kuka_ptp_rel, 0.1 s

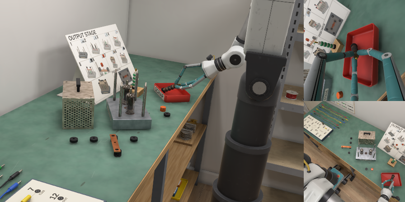R joints 45 90 -120 84 -95 -40 8, 348 -608 61, 81 -3 -58, -58 2 -81, 9, tips 0 -7 197, 12 8 199, -10 7 199. Torso joints 541. Base. Camera 8 906 560, 27 -89 -36, -94 -32 9

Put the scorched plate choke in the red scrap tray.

PTP_REL {A1 0.03, A2 -0.01, A3 0.05, A4 -0.10, A5 -0.31, A6 0.14, A7 -0.02}
GRIP(6.3)
SET_thumb({thumb_x 0.0, thumb_y -4.0, thumb_z 1.5})
SET_index({index_x 9.5, index_y 3.6, index_z 3.5})
SET_middle({middle_x -10.0, middle_y 3.0, middle_z 3.5})
